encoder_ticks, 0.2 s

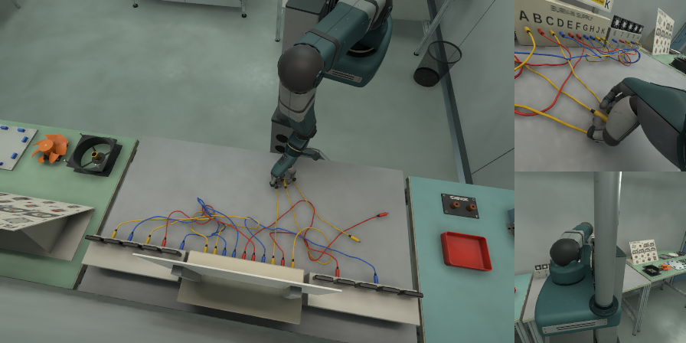R joints 105 78 126 -67 36, -7 -372 1, 29 -27 -92, -68 -73 0, 11, tips 18 29 106, 17 65 108, 7 44 74. Torso joints 867. Base. Camera 68 -780 943, -19 40 -90, 92 39 -1
3243,2934,3480,1290,2460,11,18,29,106,17,65,108,7,44,74,867,0,0,2048

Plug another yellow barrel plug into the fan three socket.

3243,2940,3474,1290,2460,11,17,28,107,17,65,108,7,44,74,867,0,0,2048
